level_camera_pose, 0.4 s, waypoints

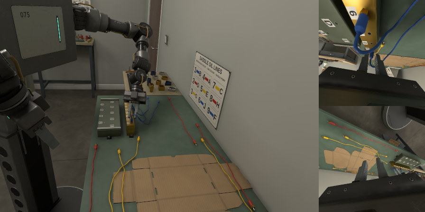R -233 308 398, 26 91 32, -78 0 63, 26. L -90 503 886, -5 71 -71, 100 0 -7, 19. Base. Camera 1496, 4 44 90, 100 -9 0
R442577350526591532422500563026 L478626472495571429600500493019 B500500500

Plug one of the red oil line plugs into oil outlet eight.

L482609475498572431598515513027
